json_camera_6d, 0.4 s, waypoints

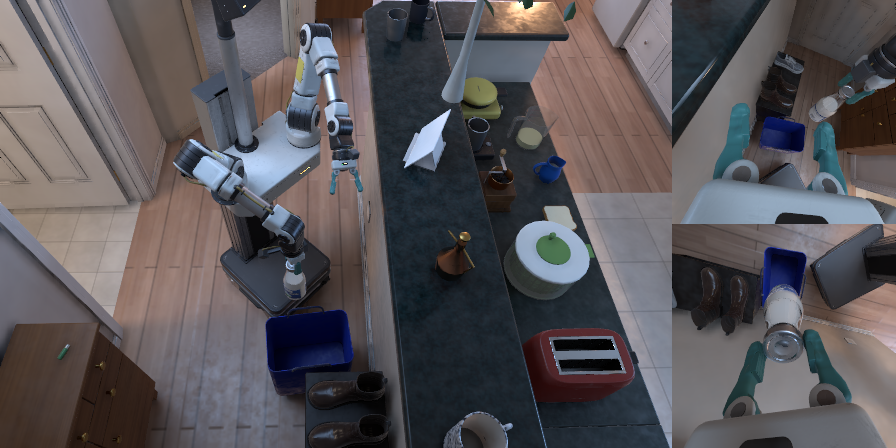R -129 120 1419, -3 55 84, -51 -73 46, 41. L 32 -106 1436, 10 99 3, -99 10 -10, 72. Camera 2340, 3 -55 -83
{"right": {"position": [-0.129, 0.120, 1.419], "rotation": [-0.858, 0.415, -0.303, -0.513, -0.726, 0.458], "gripper": 0.041}, "left": {"position": [0.032, -0.106, 1.436], "rotation": [0.103, 0.018, -0.995, -0.990, 0.099, -0.100], "gripper": 0.072}}

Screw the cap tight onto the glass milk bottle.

{"right": {"position": [-0.132, 0.173, 1.500], "rotation": [-0.858, 0.415, -0.304, -0.513, -0.726, 0.458], "gripper": 0.033}, "left": {"position": [0.029, -0.052, 1.520], "rotation": [0.102, 0.018, -0.995, -0.990, 0.100, -0.100], "gripper": 0.072}}
